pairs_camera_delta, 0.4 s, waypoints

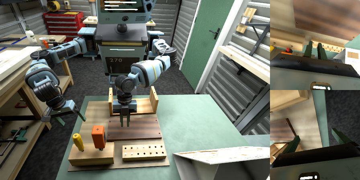R -321 161 662, 22 75 62, -97 22 8, 110. L -50 168 634, -2 94 33, 100 -1 9, 19. Base. Camera 1461, 4 -78 -63

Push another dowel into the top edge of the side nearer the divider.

R: position x=+0 y=+0 z=+0 rotation rx=+0.1 ry=+0.0 rz=+0.0 | L: position x=+33 y=+78 z=-30 rotation rx=-7.6 ry=+0.6 rz=+0.1 | base forward=+0 left=+0 turn_left=+0.0
